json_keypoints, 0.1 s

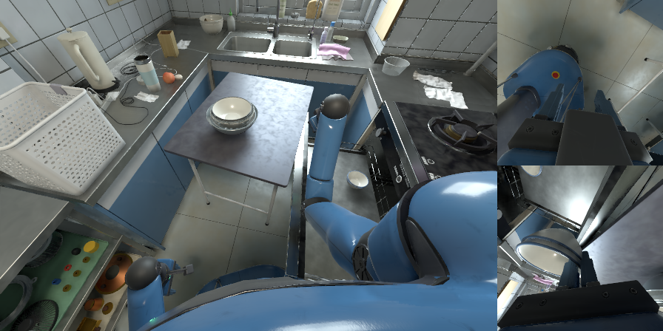R 584 -444 449, 50 -30 -81, -3 93 -36, 10. L 230 222 197, 2 0 -100, 97 -26 2, 60. Base. Head -15 53. Camera 102 -20 947, 58 -15 -80, -26 -97 0
{"right": {"points": [523.7, -407.8, 546.0, 584.1, -458.0, 454.1, 583.3, -429.8, 443.1]}, "left": {"points": [227.9, 221.8, 316.5, 268.8, 211.5, 197.3, 191.4, 232.0, 195.8]}, "base": [0.0, 0.0, 0.000], "head": [-0.261, 0.925]}

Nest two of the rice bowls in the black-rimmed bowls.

{"right": {"points": [562.5, -402.7, 577.9, 625.7, -446.0, 485.0, 624.2, -427.2, 477.4]}, "left": {"points": [227.9, 221.9, 316.7, 268.8, 211.6, 197.4, 191.4, 232.1, 196.0]}}
